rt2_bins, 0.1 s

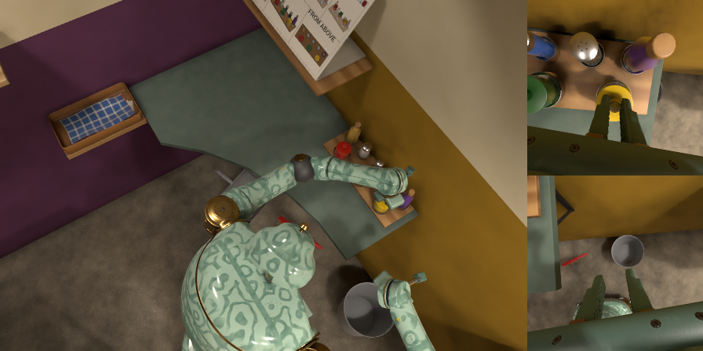R 462 -196 108, 37 5 -93, 14 -99 0, 30. L 641 45 85, 24 -3 -97, -12 -99 0, 14. Base. Camera -28 -158 1451, 24 33 -91, 85 -53 3

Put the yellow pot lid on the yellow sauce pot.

0 128 128 128 128 128 128 187 128 128 127 128 128 128 255 128 128 128
